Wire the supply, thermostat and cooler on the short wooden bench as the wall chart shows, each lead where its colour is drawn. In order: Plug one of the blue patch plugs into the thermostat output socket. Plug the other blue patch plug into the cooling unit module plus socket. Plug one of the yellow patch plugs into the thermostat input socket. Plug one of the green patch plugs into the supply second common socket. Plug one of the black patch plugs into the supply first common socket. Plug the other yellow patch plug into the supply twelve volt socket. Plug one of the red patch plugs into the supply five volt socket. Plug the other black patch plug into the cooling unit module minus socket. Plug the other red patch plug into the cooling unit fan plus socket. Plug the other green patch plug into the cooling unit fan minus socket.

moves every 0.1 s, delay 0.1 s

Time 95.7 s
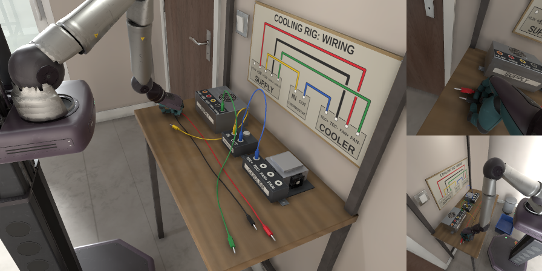C535 R467668525491595531596500527001t518534606i519557608m506543573r490540565l479539559e455535477

Rt501509496m500500497r500500497l501500497
Rm500500497r500500497
Rm500500497r500500497l500500498
Ri501491495m500500497r500500497l500500498
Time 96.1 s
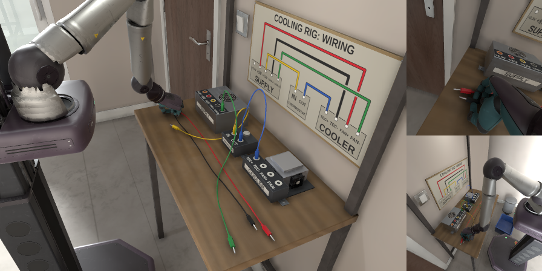C535 R467668525491595531596500527000t518535606i519557607m506543569r490540561l479539555e455535477

hold
Rt502514492i503487492m500500497r500501498l500501498
R500498498t502517490i503484490m500500497
R500491498498499499500t502517490r499501498
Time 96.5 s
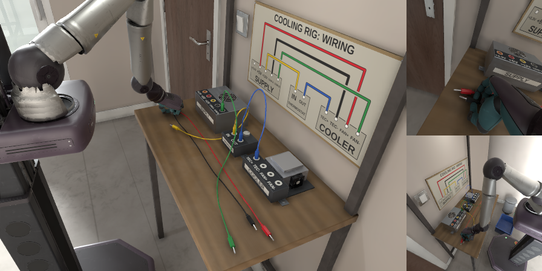C535 R467668525491595531596500527000t518535606i519556607m506544565r491541558l479540553e455535477

R502482498496497496500m500501498r499501498l500501499
R503472499493494492500i503484490
R505466498490490489500m500501499r500501499l500501499
R507464497488488486500
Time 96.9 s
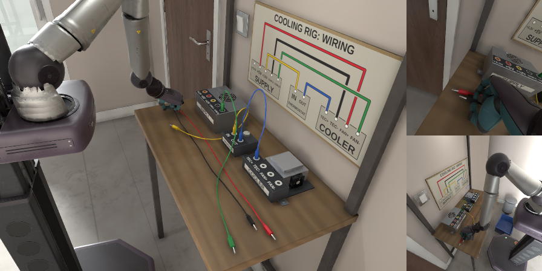C535 R468661525496597524594496533000t518535606i519556607m506545563r490542556l478541551e448528477

R509464495487487485500
R512466494486487485500
R515468493486488485500
R518471491486488485500
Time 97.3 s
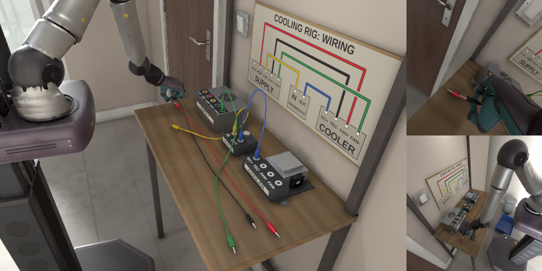C535 R472649522510599509587487548000t518535606i519556607m506545563r490542556l478541551e436518477

R521475489486487484500
R523478487486487484500
R525481486486487484500
R526482486486487484500
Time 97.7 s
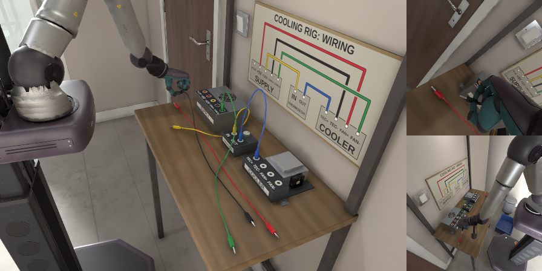C535 R481642518527596495575482563000t518535606i519556607m506545563r490542556l478541551e429514476

R527484486486487484500
R527485485486487485500
R527485485487488485500
R527485484487488485500
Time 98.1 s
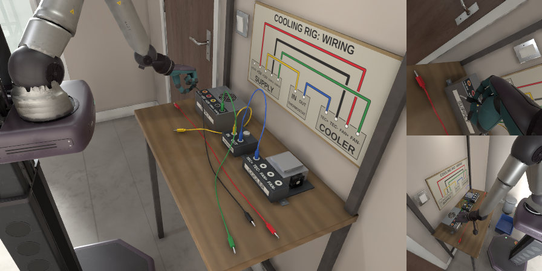C535 R489637514543589486563481575000t518535606i519556607m506545563r490542556l478541551e427513476

R527485484487487484500
R528487484486487484500
R528489484486487484500
R529492485486487485500
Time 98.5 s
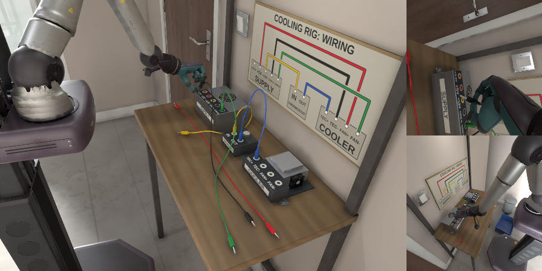C535 R499632508560577481548484586000t518535606i519556607m506545563r490542556l478541551e427513476

R530495485486487485500
R530500486486487484500
R528505488487487484500
R523509491488489486500
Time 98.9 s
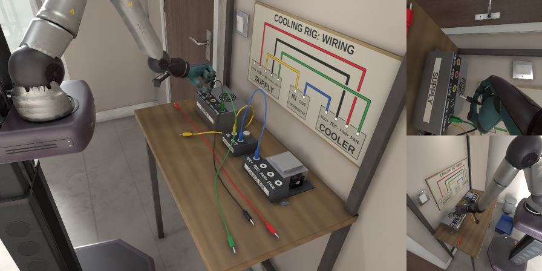C535 R510630504576562479532493594000t518535606i519556607m506545563r490542556l478541551e430516477

R518509493491491489500
R512508495494494493500
R506505497
R503504498
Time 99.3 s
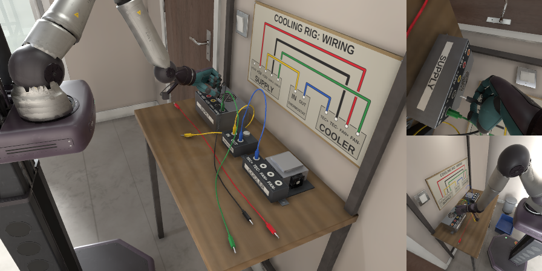C535 R517633502585550481521500598000t518535606i519556607m506545563r490542556l478541551e435523482

hold
R500502498
R499501499
hold
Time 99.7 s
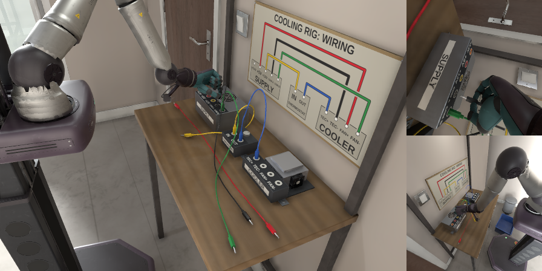C535 R517634502585550482521500598000t518535606i519556607m506545563r490542556l478541551e435524482

hold
hold
R500503499
R501506500
R501507500
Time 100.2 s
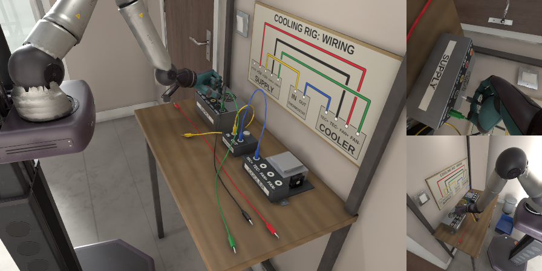C535 R517635502585550482521500598000t518535606i519556607m506545563r490542556l478541551e435524483

R500506500
R499504499
R499504499
hold
